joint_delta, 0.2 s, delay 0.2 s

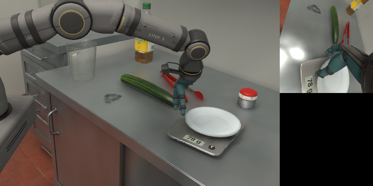R joints 84 62 7 48 13 70 -91, 189 -527 75, -31 -3 -95, 95 9 -31, 68, tips 12 -1 104, 18 79 105, 3 80 105. Torso joints 521. Camera -614 -414 514, 90 1 -44, 3 -100 5

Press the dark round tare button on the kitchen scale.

R580478501576642284712499t500500500i500500500m500500500
